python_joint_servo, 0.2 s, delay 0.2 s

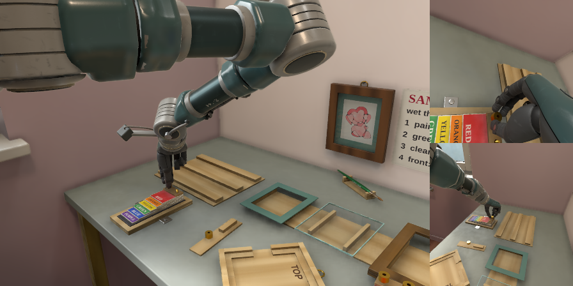R joints 85 74 -120 113 -149 38 -107, 485 -294 57, 1 1 -100, 100 2 1, 11, tips 15 33 124, 24 59 126, 6 59 126, -10 40 66, -21 39 59. Torso joints 742. Base. Camera -308 -279 449, 92 -17 -35, -19 -98 -4
arm.servo_j([1.481, 1.285, -2.094, 1.975, -2.607, 0.660, -1.867])
arm.gripper.move(0.011)
arm.move_thumb(0.015, 0.033, 0.124)
arm.move_index(0.024, 0.059, 0.126)
arm.move_middle(0.006, 0.059, 0.126)
arm.move_ring(-0.010, 0.040, 0.066)
arm.move_little(-0.021, 0.039, 0.059)
torso.move(0.742)
base.move(0.000, 0.000, 0.000)

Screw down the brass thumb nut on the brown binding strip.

arm.servo_j([1.384, 1.205, -1.991, 2.007, -2.665, 0.998, -1.474])
arm.gripper.move(0.000)
arm.move_thumb(0.016, 0.038, 0.122)
arm.move_index(0.024, 0.056, 0.125)
arm.move_middle(0.006, 0.055, 0.124)
arm.move_ring(-0.010, 0.040, 0.061)
arm.move_little(-0.021, 0.039, 0.056)
